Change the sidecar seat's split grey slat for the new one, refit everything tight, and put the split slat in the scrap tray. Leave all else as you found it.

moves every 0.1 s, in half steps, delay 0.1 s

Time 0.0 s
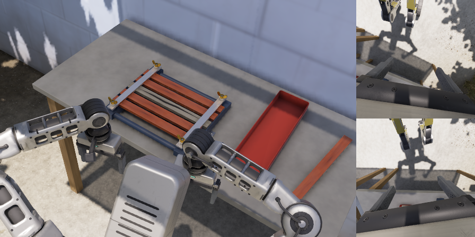C547 R515746404500600500405500533110e573705362 L451746426500600500405500533110e387700393

hold
B503500504
B511500513
B522500526
B533501538
L498502502 B543502549
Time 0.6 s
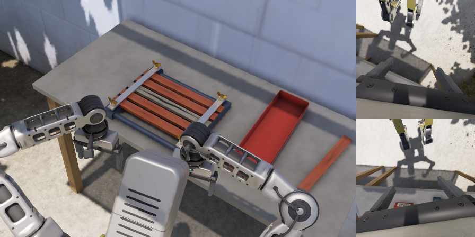C547 R513746411500600500404500528110e573705370 L447746430500600500404500527110e386700394

R498500502 B551503559
B557504567
B562504572
B564504575
L500500500 B565504577
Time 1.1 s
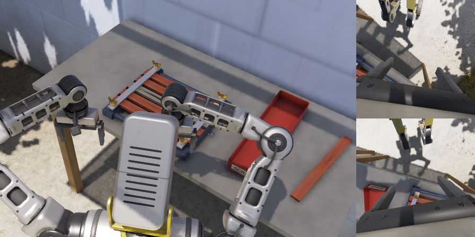C547 R498746448500600500400500504110e567705419 L430746450500600500400500504110e379700399

R498500500 B564505575
B561505571
B555504565
B548503557
R502500498 B540502547
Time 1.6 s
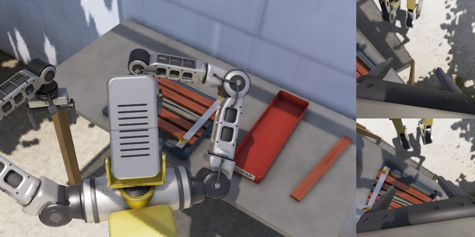C547 R472746482500600500403500477110e545705474 L405746466500600500403500477110e370700403

B530501536
B520500524
B509500511
L502498500 B502500498
R502498498 B501500486
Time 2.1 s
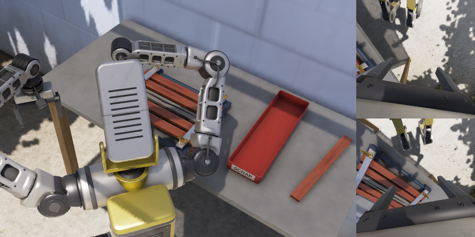C547 R460746492500600500405500468110e531705495 L395746470500600500405500468110e366700404

B504500476
R502500502 L500502504 B507500466
B508499456
L502500502 B510499447
B511499439
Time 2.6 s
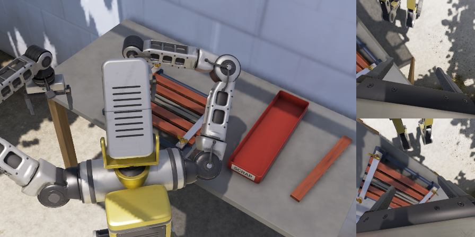C547 R470746496500600500402500479110e539705491 L403746482500600500402500479110e365700418

R500502502 B512500433
B513499428
R502500500 B514499424
B514499421
B514499421
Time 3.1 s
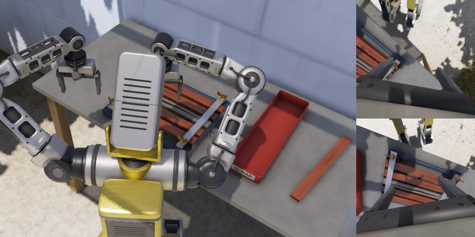C547 R493746501500600500400500506110e558705479 L424746505500600500400500506110e371700453

B514499422
B514499424
B513499427
B512499432
B511500439
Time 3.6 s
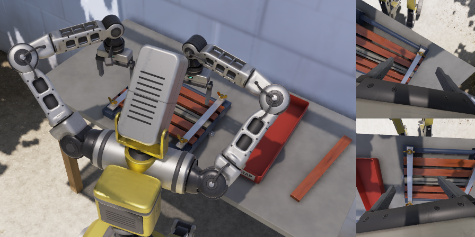C547 R515746500500600500405500532110e573705459 L450746522500600500405500532110e387700488

B510500446
B508500455
B506499465
R498500500 B504499475
L498500500 B502500486
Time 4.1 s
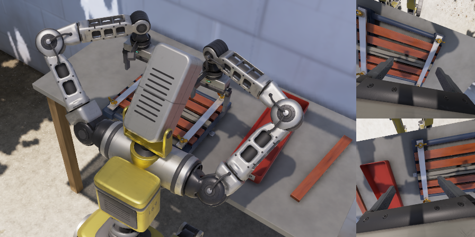C547 R532746495500600500413500550110e580705444 L472746530500600500413500550110e403700509

R498500502
hold
hold
L500500500
hold
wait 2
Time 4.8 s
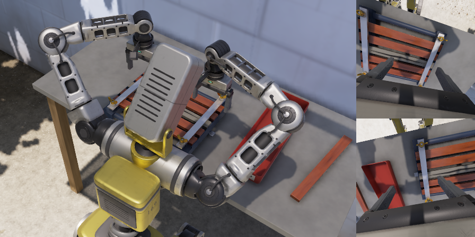C547 R532746495500600500414500551110e580705443 L473746530500600500414500551110e404700511

R492508492500516500494 L488508497500514500494
R479516485500534500480 L474516494500532500480
R465526476500552500500 L455526491500554500500
R454536469500568500486e481474487 L441536487500570500486
R450542465500578500500e473466484 L433542484500578500500
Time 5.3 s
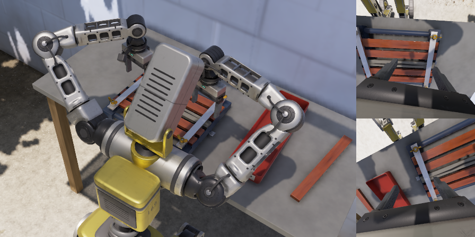C547 R527751491500600500433500574078e579704442 L467751528500600500433500574078e399705512

R448540463500582500485e469466486 L431542484500582500485
R450540463500584500500e465466488 L433540484500584500500
R450542463500582500489e459464488 L433542484500582502489
R452540467500576502500e455466489 L439540486500576502500
R460536472500564502500e457472491 L449536487500564502500
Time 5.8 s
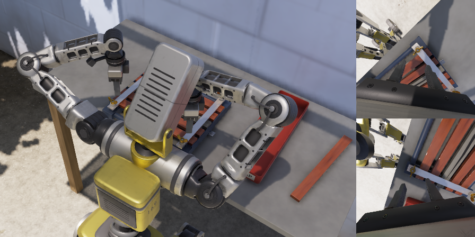C547 R513762481501600500502500600050e570694438 L448762524500600500503500600050e382727513

R477530483500540500500 L469530492500538502500
R492524492 L488524497500514500500
R500514498 L500514500
hold
L500500500
